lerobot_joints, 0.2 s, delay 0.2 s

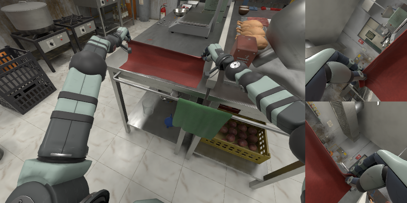R joints 104 5 59 46 -8 1 -59, 768 68 986, 61 46 -64, 51 39 77, 0, tips 13 30 104, 18 40 105, 4 37 105, -11 38 102. L joints 117 17 -37 45 -24 19 16, 770 488 989, 72 13 -68, -67 -12 -73, 0, tips 14 -34 106, 19 -43 106, 4 -40 107, -10 -38 102. Torso joints 564. Camera 129 37 1297, 62 29 -73, 43 -90 0
{"right_j1.pos": 104.4, "right_j2.pos": 4.6, "right_j3.pos": 59.0, "right_j4.pos": 45.7, "right_j5.pos": -7.9, "right_j6.pos": 1.1, "right_j7.pos": -59.4, "right_grip.pos": 0, "right_thumb_x.pos": 13.2, "right_thumb_y.pos": 30.1, "right_thumb_z.pos": 104.0, "right_index_x.pos": 17.6, "right_index_y.pos": 40.0, "right_index_z.pos": 104.7, "right_middle_x.pos": 3.7, "right_middle_y.pos": 37.5, "right_middle_z.pos": 104.7, "right_ring_x.pos": -10.7, "right_ring_y.pos": 38.4, "right_ring_z.pos": 102.3, "left_j1.pos": 117.2, "left_j2.pos": 17.0, "left_j3.pos": -36.7, "left_j4.pos": 45.0, "left_j5.pos": -23.6, "left_j6.pos": 19.1, "left_j7.pos": 16.5, "left_grip.pos": 0, "left_thumb_x.pos": 14.5, "left_thumb_y.pos": -34.3, "left_thumb_z.pos": 105.9, "left_index_x.pos": 19.1, "left_index_y.pos": -43.1, "left_index_z.pos": 105.9, "left_middle_x.pos": 4.1, "left_middle_y.pos": -40.1, "left_middle_z.pos": 106.5, "left_ring_x.pos": -10.5, "left_ring_y.pos": -38.5, "left_ring_z.pos": 102.4, "t1.pos": 563.5}

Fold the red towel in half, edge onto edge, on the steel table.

{"right_j1.pos": 98.6, "right_j2.pos": 7.1, "right_j3.pos": 59.1, "right_j4.pos": 51.3, "right_j5.pos": -12.8, "right_j6.pos": 6.8, "right_j7.pos": -65.0, "right_grip.pos": 0, "right_thumb_x.pos": 13.5, "right_thumb_y.pos": 39.1, "right_thumb_z.pos": 101.0, "right_index_x.pos": 17.2, "right_index_y.pos": 33.5, "right_index_z.pos": 101.6, "right_middle_x.pos": 3.9, "right_middle_y.pos": 35.3, "right_middle_z.pos": 103.6, "right_ring_x.pos": -10.7, "right_ring_y.pos": 39.1, "right_ring_z.pos": 102.2, "left_j1.pos": 114.5, "left_j2.pos": 16.1, "left_j3.pos": -35.3, "left_j4.pos": 54.7, "left_j5.pos": -23.1, "left_j6.pos": 30.1, "left_j7.pos": 12.9, "left_grip.pos": 0, "left_thumb_x.pos": 15.4, "left_thumb_y.pos": -60.3, "left_thumb_z.pos": 94.9, "left_index_x.pos": 15.8, "left_index_y.pos": -27.3, "left_index_z.pos": 98.8, "left_middle_x.pos": 4.4, "left_middle_y.pos": -32.8, "left_middle_z.pos": 102.2, "left_ring_x.pos": -10.4, "left_ring_y.pos": -38.7, "left_ring_z.pos": 102.3, "t1.pos": 563.8}
